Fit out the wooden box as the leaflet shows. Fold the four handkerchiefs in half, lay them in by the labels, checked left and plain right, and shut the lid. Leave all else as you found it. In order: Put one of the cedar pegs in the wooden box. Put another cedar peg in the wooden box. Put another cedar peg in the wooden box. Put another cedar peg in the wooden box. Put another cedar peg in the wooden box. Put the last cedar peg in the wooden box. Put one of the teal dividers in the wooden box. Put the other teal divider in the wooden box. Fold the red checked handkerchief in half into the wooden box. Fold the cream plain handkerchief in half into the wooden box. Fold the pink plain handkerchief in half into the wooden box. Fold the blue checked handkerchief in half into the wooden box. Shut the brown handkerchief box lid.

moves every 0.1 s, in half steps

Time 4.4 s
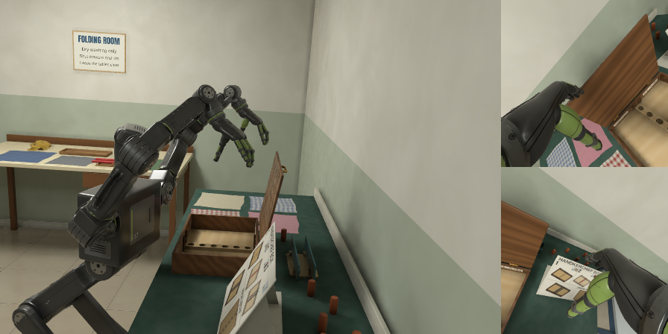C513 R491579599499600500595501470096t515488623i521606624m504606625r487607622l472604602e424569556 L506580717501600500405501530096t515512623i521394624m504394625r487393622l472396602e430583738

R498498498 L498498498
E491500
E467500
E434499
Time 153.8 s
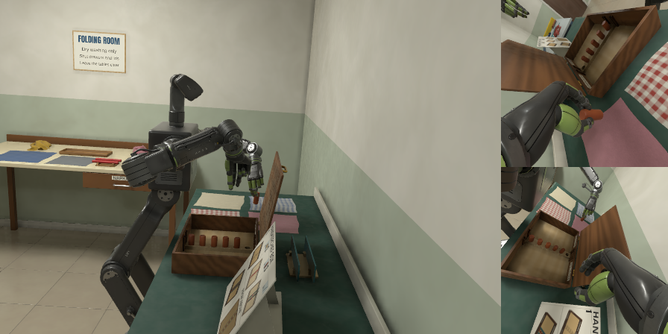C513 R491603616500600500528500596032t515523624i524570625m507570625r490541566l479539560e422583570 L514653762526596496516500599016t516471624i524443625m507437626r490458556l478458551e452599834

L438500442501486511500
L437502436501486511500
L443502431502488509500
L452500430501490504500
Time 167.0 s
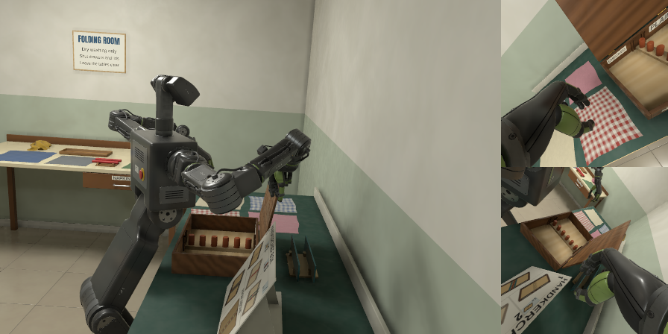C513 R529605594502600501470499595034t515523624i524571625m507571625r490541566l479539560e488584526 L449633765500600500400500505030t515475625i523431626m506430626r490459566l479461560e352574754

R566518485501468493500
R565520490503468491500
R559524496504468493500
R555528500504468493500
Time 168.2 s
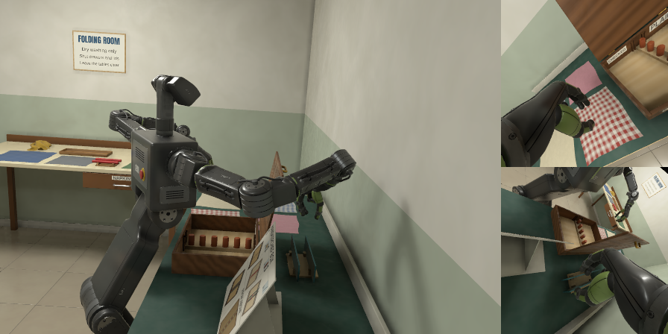C513 R556618594510599511428499569034t515522624i524571625m507571625r490541566l479539560e510590540 L449633765500600500400500505030t515475625i523431626m506430626r490459566l479461560e352574754

hold
hold
hold
R499496499
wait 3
R497500500
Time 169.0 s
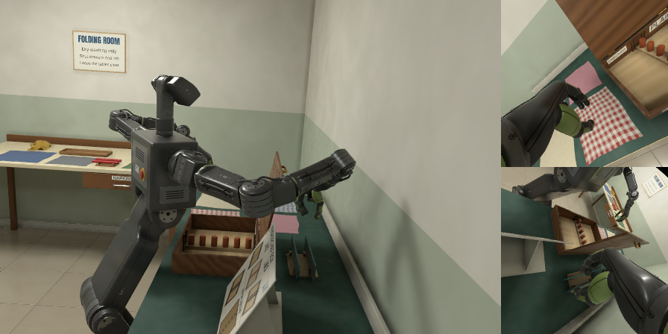C513 R556618594510599511428500569034t515522624i524571625m507571625r490541566l479539560e510590540 L449633765500600500400500505030t515475625i523431626m506430626r490459566l479461560e352574754

R499504504501496499500
R500512511504492498500
R502520521506486500500e512498508
R502530530506482500500e516492512
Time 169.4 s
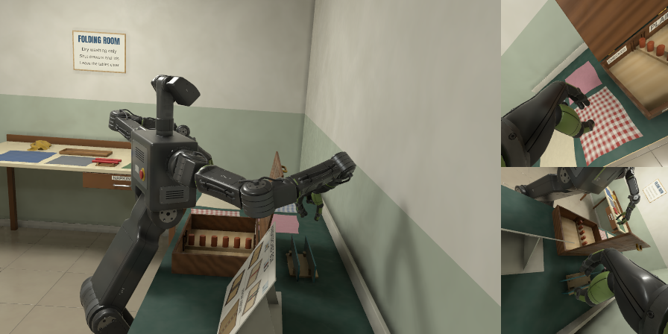C513 R556621596510598514424498565034t515522624i524571625m507571625r490541566l479539560e511590541 L449633765500600500400500505030t515475625i523431626m506430626r490459566l479461560e352574754

R502536538510478498500e517498516
R503544541511474500500e522500521
R501548542511472500500e523498525
R501550542511472497500e523494525
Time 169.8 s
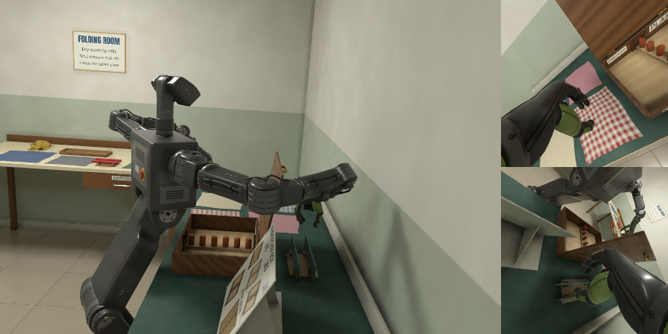C513 R557630605507597523413494549034t515522624i524571625m507571625r490541566l479539560e515589546 L449633765500600500400500505030t515475625i523431626m506430626r490459566l479461560e352574754

R500552541513472495500e523490525
R500552535511472494500e523488528
R498548528510472493500e521486528 Le499496499
R499544521507476493500e516484526
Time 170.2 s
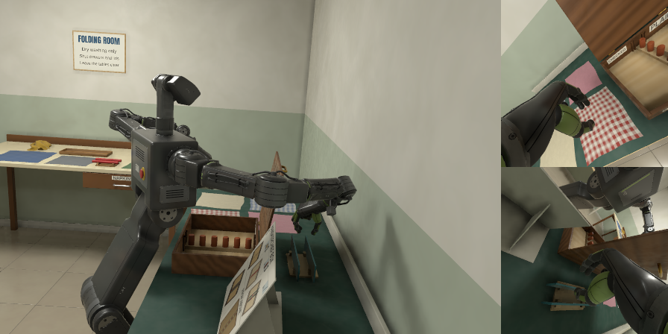C513 R557641614504595532405494529034t515522624i524571625m507571625r490541566l479539560e520587552 L449633765500600500400500505030t515475625i523431626m506430626r490459566l479461560e353573754

R502540513505480494500e515484525
R502532507505482494500e515486522
R503528503504484493500e510488518 Le497500500
R500522500503488494500e509490514
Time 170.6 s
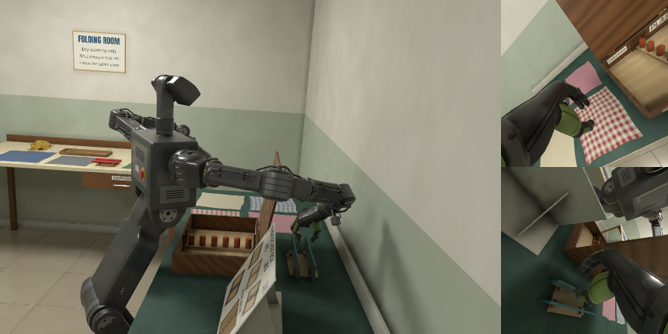C513 R557649616504593536401498515034t515522624i524571625m507571625r490541566l479539560e523584557 L449633765500600500400500505030t515475625i523431626m506430626r490459566l479461560e352573754

R501516499501492496500e505490510
hold
R499500499
hold
hold
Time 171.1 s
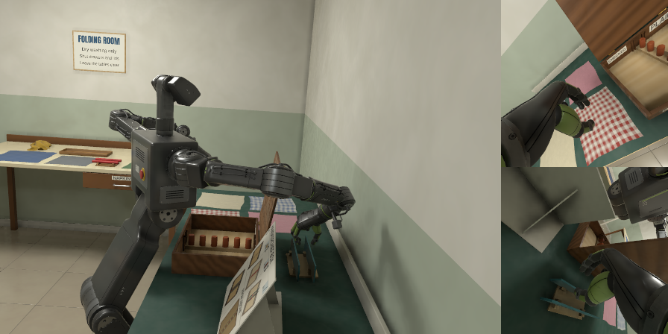C513 R558651616504593537401500512034t515522624i524571625m507571625r490541566l479539560e524583558 L449633765500600500400500505030t515475625i523431626m506430626r490459566l479461560e352574754

hold
R498508520501496499500e509510514
R496520545503494500500e515522525
R493530568503492500500e525522546
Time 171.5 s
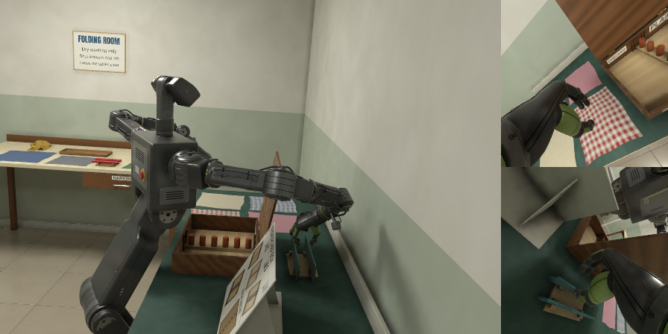C513 R557654622503592538400500509034t515522624i524571625m507571625r490541566l479539560e526585561 L449633765500600500400500505030t515475625i523431626m506430626r490459566l479461560e352574754

R492534581504490498500e526528554 Le501500501
R491542588506488500500
R492540587506490500500
R492544584504494498500e520538569
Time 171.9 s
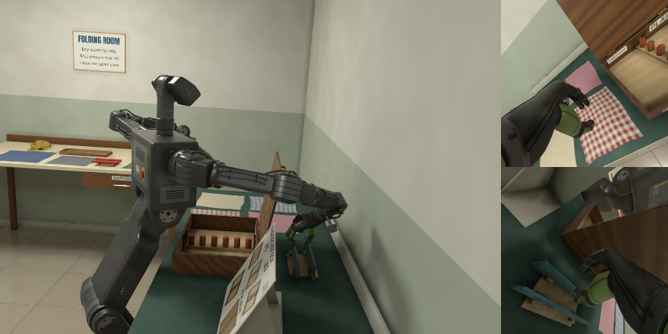C513 R556664642500591541400500501034t515522624i524571625m507571625r490541566l479539560e531591575 L449633765500600500400500505030t515475625i523431626m506430626r490459566l479461560e352574754

R492544578504496498500e513542562
R492538561501498499500
R494528541
R498510520
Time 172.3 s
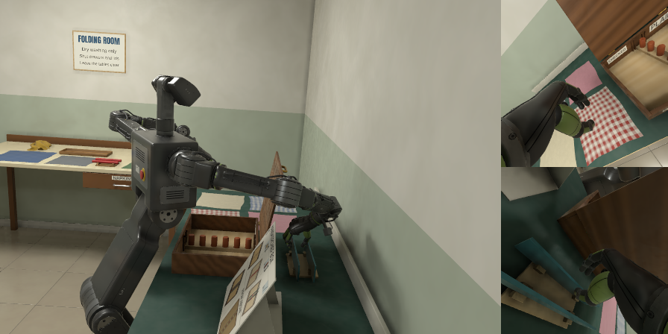C513 R555671654500591542400500500034t515522624i524571625m507571625r490541566l479539560e533598586 L449633765500600500400500505030t515475625i523431626m506430626r490459566l479461560e352574754

hold
hold
hold
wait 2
R498498496
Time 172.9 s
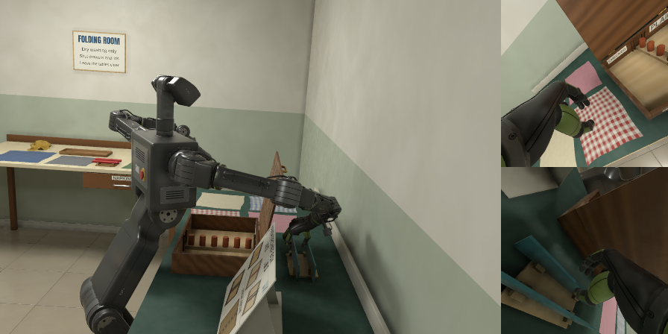C513 R555671654500591542400500500034t515522624i524571625m507571625r490541566l479539560e533599587 L449633765500600500400500505030t515475625i523431626m506430626r490459566l479461560e352574754

hold
hold
hold
R500506500t500505500i500496500m500496500
R500514503
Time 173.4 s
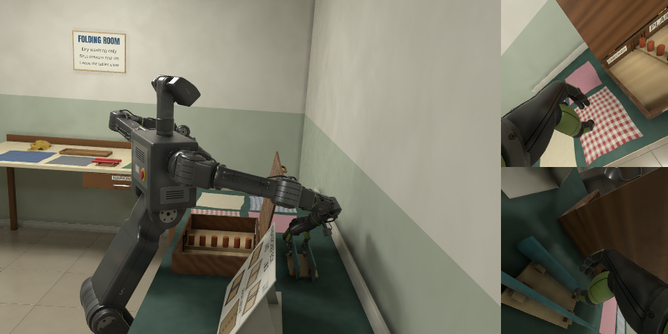C513 R555672654500591542400500500032t515523624i524570625m507570625r490541566l479539560e533599587 L449633765500600500400500505030t515475625i523431626m506430626r490459566l479461560e352574754

R497522506t500505500i500496500m500496500
R499524507t500504499i500499500m500499500
R499526507t501515496i499493499m499493498r500500498l500501498
R497526506t500505499i500498500m500498500r500499500l500500499
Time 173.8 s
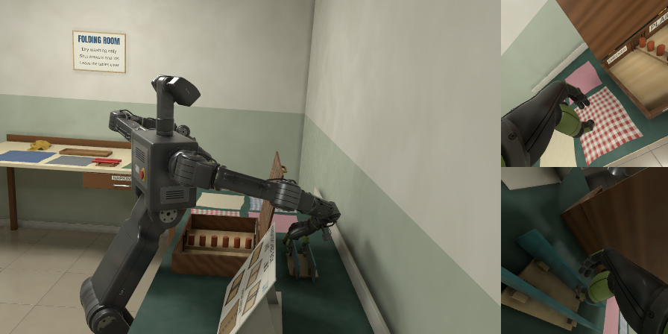C513 R555678656500591542400500500019t515532623i523566625m506565624r490541565l478539559e533603590 L449633765500600500400500505030t515475625i523431626m506430626r490459566l479461560e352574754

R497520506t501512496i499494498m500494498r500500498l501500498
R497514503t499492502i501502500m500503501r500500502l501500501
Ri501502501
hold
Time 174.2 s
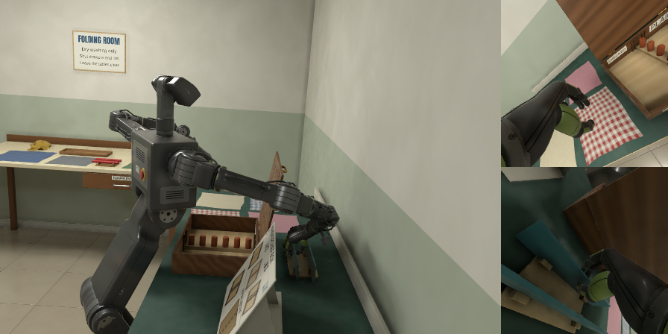C513 R554681657500591542400500500017t515532623i524564625m506564624r490540566l479539559e533605591 L449633765500600500400500505030t515475625i523431626m506430626r490459566l479461560e352574754

Rt500496501i500501501m500501501
hold
hold
Rt500505500i500494500m500495500
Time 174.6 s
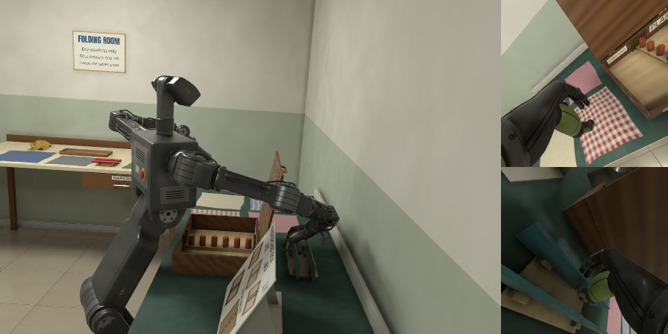C513 R554681657500591542400500500022t515528624i524565626m506565625r490540566l479539560e533605591 L449633765500600500400500505030t515475625i523431626m506430626r490459566l479461560e352574754

hold
Rt500505500i500494500m500495500
Rt500504500i500494500m500495500
Rt500504500i500494500m500495500
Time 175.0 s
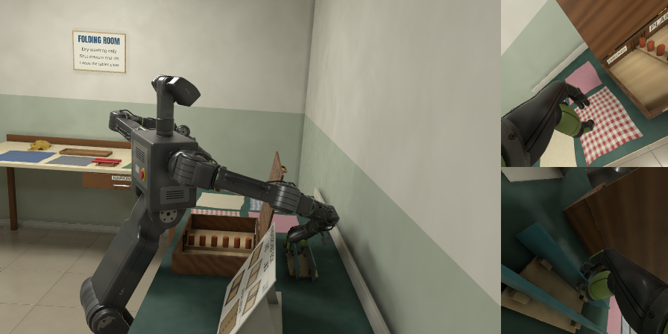C513 R554681657500591542400500500010t515534624i524558626m506559625r490540566l479539560e533605591 L449633765500600500400500505030t515475625i523431626m506430626r490459566l479461560e352574754

Rt500504500i500494500m500495500
Rt500504500i500494500m500495500
Rt500499500i499498499m500495500
Rt501510497i498493498m500496498r500500499
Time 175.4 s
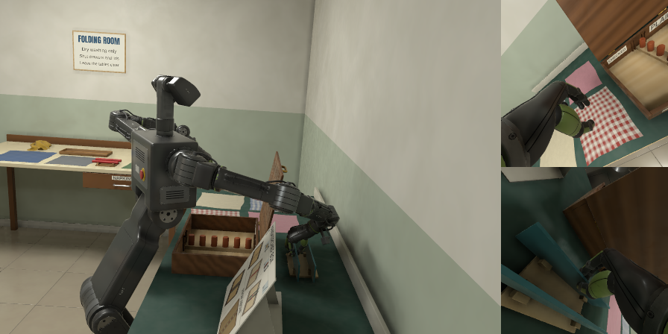C513 R554681657500591542400500500004t515535625i524553626m506554626r490540566l479539560e533605591 L449633765500600500400500505030t515475625i523431626m506430626r490459566l479461560e352574754

Rt503523491i497489495m499492495r500500497l500500498
Rt504534483i496484492m499488491
Rt504533483i495483491m499487491r500500497l501500497
Rt504533484i495482492m498486492r500500497
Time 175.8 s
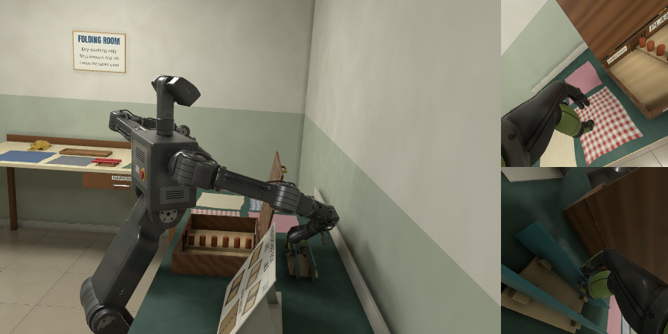C513 R554681657500591542400500500000t516538624i526553626m508553624r490540563l479539557e533605591 L449633765500600500400500505030t515475625i523431626m506430626r490459566l479461560e352574754

Rt503532484r500500497l501500498
Rr500500497l500500498
Ri496481491r500500497l500500498
hold
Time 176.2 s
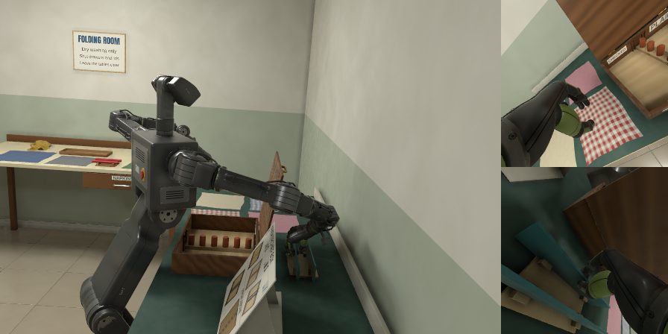C513 R554681657500591542400500500000t515538624i522553626m509553624r490540560l479539555e533605591 L449633765500600500400500505030t515475625i523431626m506430626r490459566l479461560e352574754

R499492499t504532484r500501497l500501498
R500474497i494482492l500501498
R501452493
R501436487500502500500
